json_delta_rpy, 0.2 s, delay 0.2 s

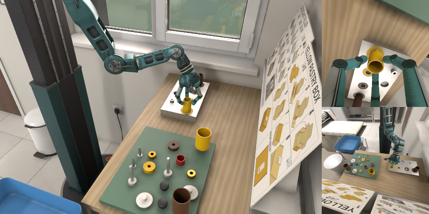R 482 197 104, -1 0 -100, -100 8 1, 43, tips 0 -31 152, 26 15 151, -26 15 152. Base. Camera 793 -720 810, -35 71 -61, 90 44 -1

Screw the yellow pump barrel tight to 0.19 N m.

{"arm": {"position": {"x": 0.5, "y": 0.1, "z": 0.3}, "rotation": {"roll": 0.1, "pitch": -0.3, "yaw": 0.8}, "grip": 0.31}}
